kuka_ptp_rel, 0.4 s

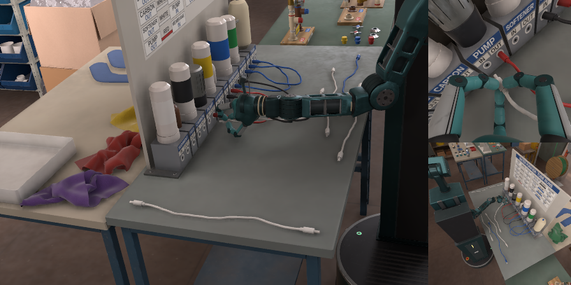R joints 63 17 80 104 27 47, 220 -573 47, -29 -77 -58, -37 64 -67, 10, tips 0 -10 135, 13 7 135, -13 7 135. Torso joints 661. Base. Camera 1612 21 850, -79 -36 -50, -36 93 -12

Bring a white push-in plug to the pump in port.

PTP_REL {A1 0.78, A2 2.38, A3 -4.67, A4 -2.97, A5 -0.92, A6 2.79}
GRIP(0.0)
SET_middle({middle_x 1.0, middle_y -1.0, middle_z -0.1})
